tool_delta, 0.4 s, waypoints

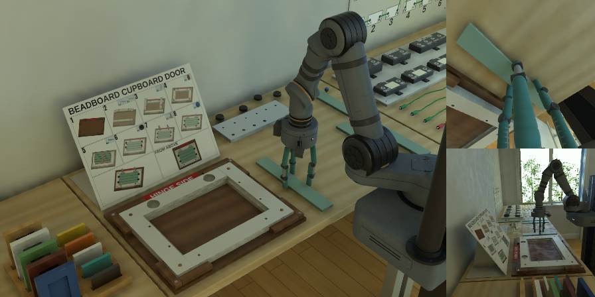R 212 1109 1410, 1 100 1, 79 -1 61, 65. Base. Camera 1906, 0 58 82, 100 0 0

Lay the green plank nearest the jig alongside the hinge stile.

R505488456500500500488 B500499500
